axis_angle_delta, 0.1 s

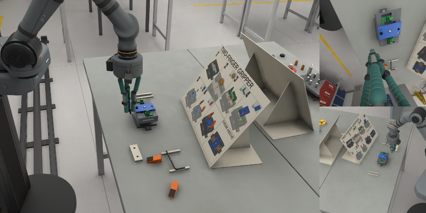R 503 -106 110, 3 -7 -100, 67 74 -3, 12. Base. Camera 571 -1046 777, 4 82 -57, 100 -1 6

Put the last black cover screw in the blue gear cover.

position: 1.1 -0.1 0.0; rotation: -0.13 -0.15 -0.98 25.0; gripper: 0.9
base: 0.0 0.0 0.0
